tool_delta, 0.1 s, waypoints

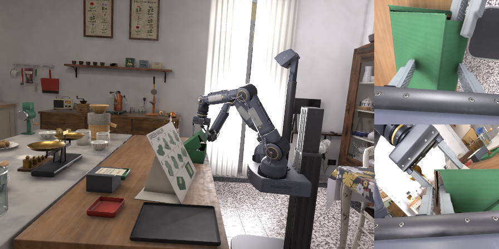R 136 321 1746, -28 -21 -94, -80 59 11, 10. L 98 315 1680, -7 100 1, 99 7 -14, 76. Base. Camera 463, 1 15 99, 100 -6 0

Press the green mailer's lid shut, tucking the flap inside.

R500500500501500500506 L499500500499500499499 B500500500
